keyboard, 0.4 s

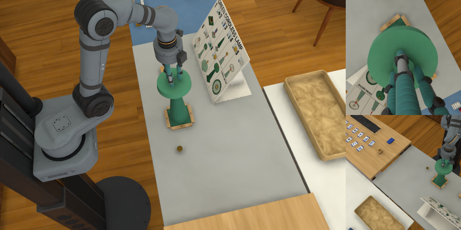R -91 954 759, 0 100 0, -95 0 -32, 36. Camera 1244, -8 85 52, 100 10 0

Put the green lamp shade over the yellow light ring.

> f1 z12
